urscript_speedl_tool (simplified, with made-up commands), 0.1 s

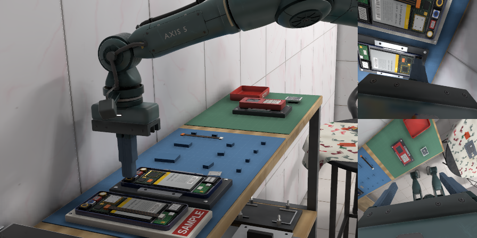R 301 101 1353, 0 100 0, 67 0 75, 110. L -103 344 870, 0 100 -2, -91 1 42, 0. Camera 382, -1 28 96, 100 4 0

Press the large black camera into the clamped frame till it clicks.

right: speedl(in_tool([0.000, 0.000, 0.000, 0.00, 0.00, 0.00]), a=5)
right: rq_move(0)
left: speedl(in_tool([-0.059, -0.061, -0.007, 0.01, 0.00, -0.09]), a=5)
left: rq_move(254)
